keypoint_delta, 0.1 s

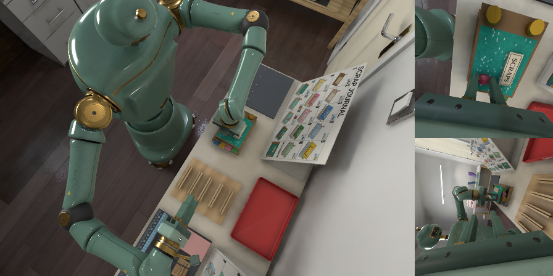R -49 698 24, 46 21 86, 24 90 -35, 30. L 75 848 304, 0 100 1, 87 1 -49, 23. Base. Camera 920, 0 95 31, 100 0 0

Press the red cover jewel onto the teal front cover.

R500500500 L500501499514499494488499509 B500500500
